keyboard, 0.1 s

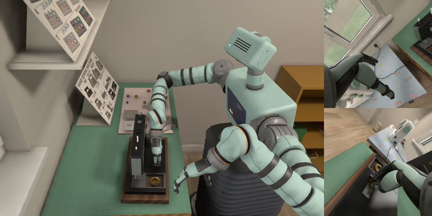R 6 890 807, 0 100 0, -5 0 -100, 4, tips 12 31 104, 20 49 105, 5 48 105. L 109 622 474, 0 100 0, 98 0 18, 81, tips 13 10 103, 18 -89 104, 3 -90 105. Base. Camera 966, 2 59 81, 100 -3 0

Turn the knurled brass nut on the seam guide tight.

R> e11 z2 middle 0 0 1
